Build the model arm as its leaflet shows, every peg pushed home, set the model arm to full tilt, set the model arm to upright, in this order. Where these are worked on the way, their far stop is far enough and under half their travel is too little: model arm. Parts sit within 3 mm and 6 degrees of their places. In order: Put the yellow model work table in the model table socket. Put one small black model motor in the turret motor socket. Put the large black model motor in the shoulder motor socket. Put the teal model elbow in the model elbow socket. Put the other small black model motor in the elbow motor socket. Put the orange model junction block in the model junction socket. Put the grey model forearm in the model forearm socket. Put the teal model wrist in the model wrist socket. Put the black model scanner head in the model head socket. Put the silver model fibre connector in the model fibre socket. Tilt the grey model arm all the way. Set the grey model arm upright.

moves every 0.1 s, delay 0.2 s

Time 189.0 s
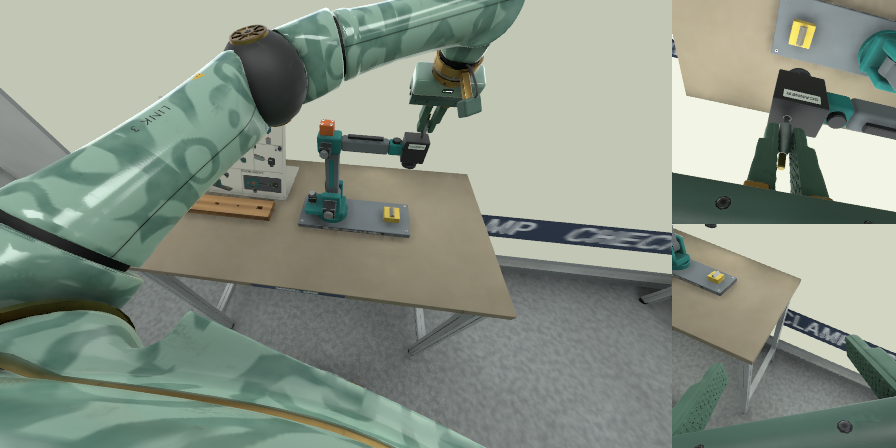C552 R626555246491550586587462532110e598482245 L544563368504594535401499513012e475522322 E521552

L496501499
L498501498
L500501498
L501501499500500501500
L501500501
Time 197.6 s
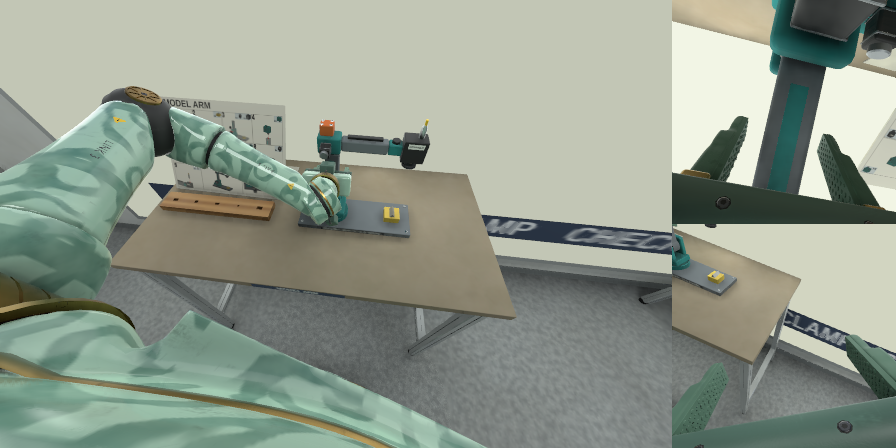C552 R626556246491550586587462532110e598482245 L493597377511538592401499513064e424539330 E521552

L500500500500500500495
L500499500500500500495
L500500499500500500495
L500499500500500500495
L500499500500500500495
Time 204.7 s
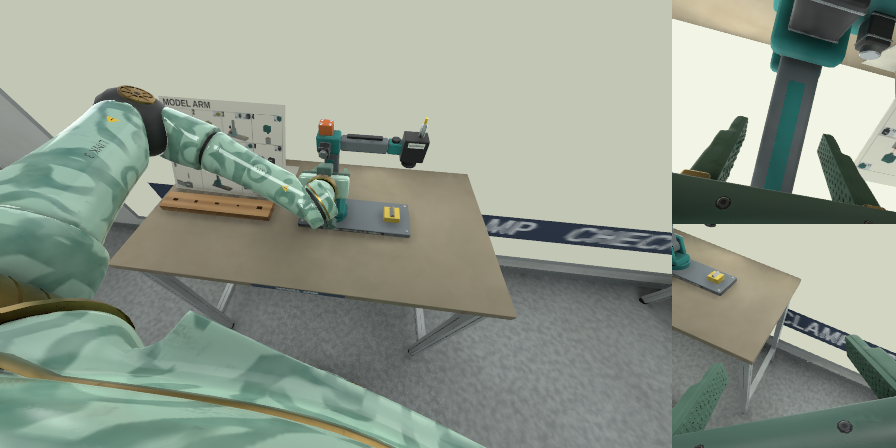C552 R626555246491550586587462532110e598482245 L492595372513538592401501513066e422539330 E521552

L496488471
L495486467
L495486468
L496488472
L498492481e503504500
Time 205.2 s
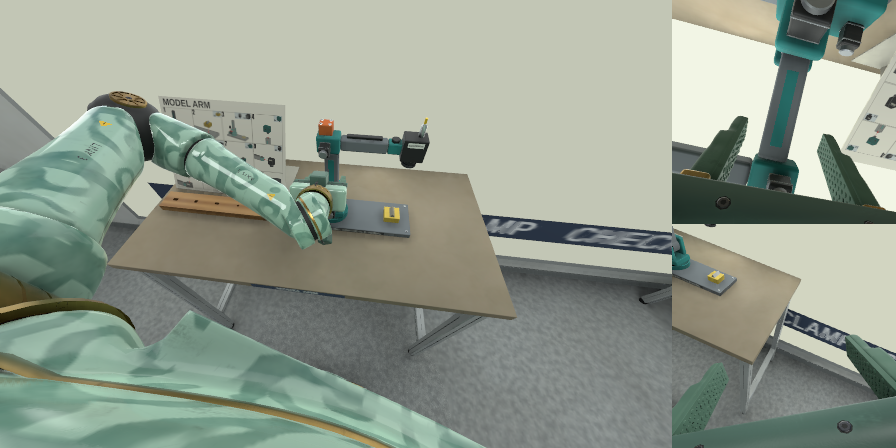C552 R626555246491550586587462532110e598482245 L490590358513538592401501513066e420541329 E521552

L499495490
L500498495
hold
hold
hold
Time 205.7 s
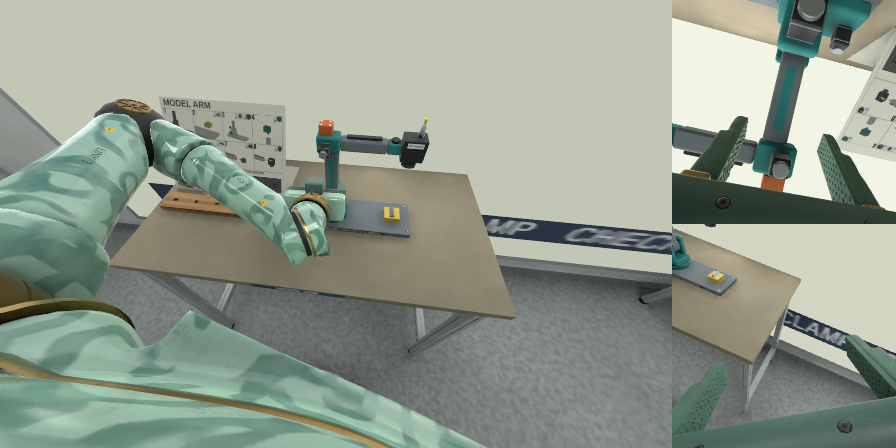C552 R626556246491550586587462532110e598482245 L489586349512538592401501513066e420543329 E521552

hold
hold
hold
hold
hold
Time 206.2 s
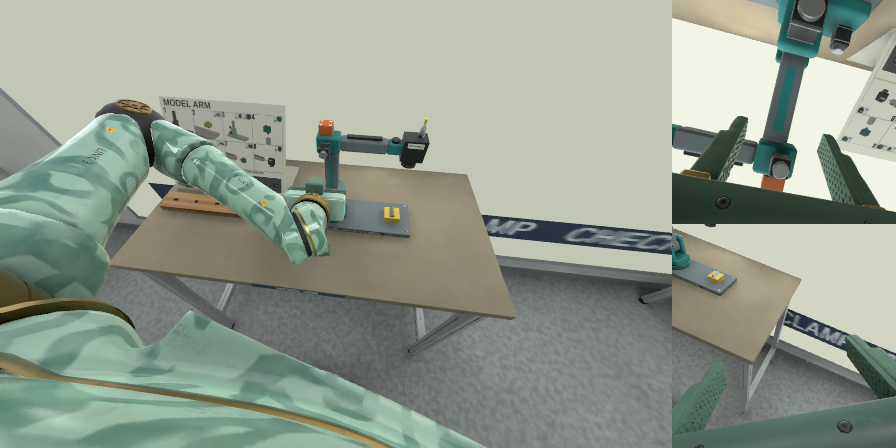C552 R626556246491550586587462532110e598482245 L489586349512538592401501513066e420543329 E521552

hold
hold
hold
hold
hold
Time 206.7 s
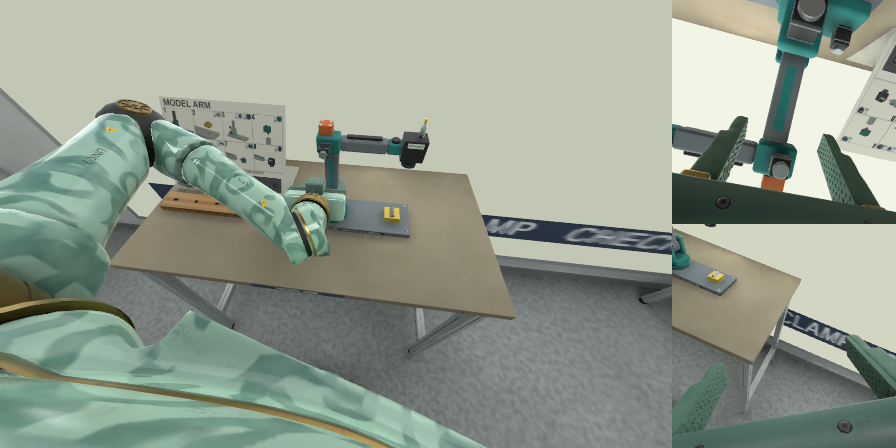C552 R626556246491550586587462532110e598482245 L489586349512538592401501513066e420543329 E521552

done
